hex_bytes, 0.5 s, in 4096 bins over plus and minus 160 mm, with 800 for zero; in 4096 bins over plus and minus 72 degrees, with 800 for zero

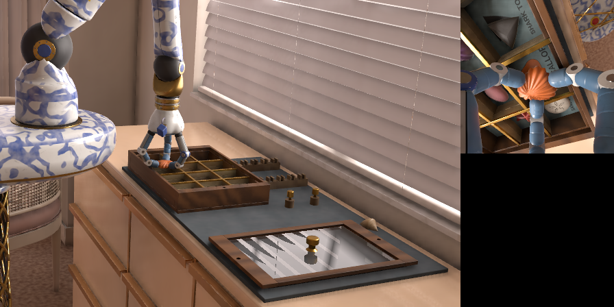R -126 557 1793, 0 100 0, -85 0 53, 31, tips 0 -24 132, 20 11 132, -20 11 132. Base. Camera 614, 2 27 96, 100 -7 0

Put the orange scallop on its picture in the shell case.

800800800800800800BAD8007A481288783E82979A842827800800800
